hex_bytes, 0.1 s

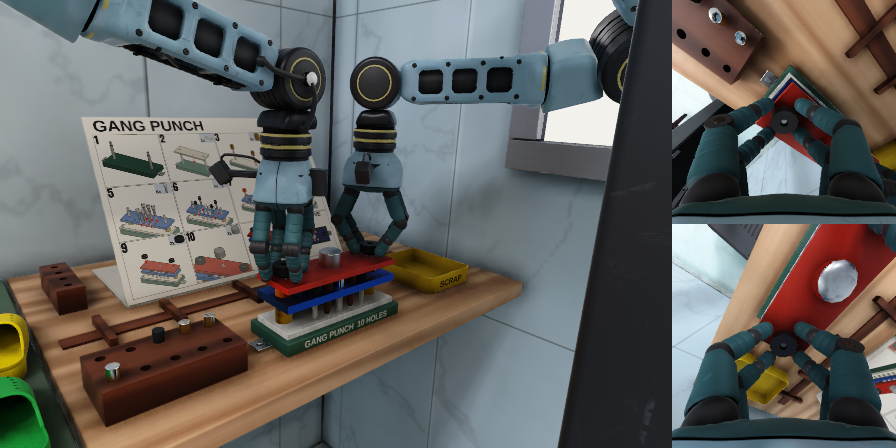R 55 191 635, 0 100 0, -97 0 23, 21, tips 19 -19 131, 19 18 131, -19 18 131, -19 -18 131. L -57 194 533, 0 100 0, 14 0 99, 20, tips 19 18 131, 19 -18 131, -19 -18 131, -19 18 131. Base. Camera 295, 1 25 97, 100 -3 0

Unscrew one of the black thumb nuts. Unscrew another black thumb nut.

8008008007FF7F6AA8CF78008008008008008008008008008008008008038007FA801801AA8D0D800800800800800800800800800800800800800800800
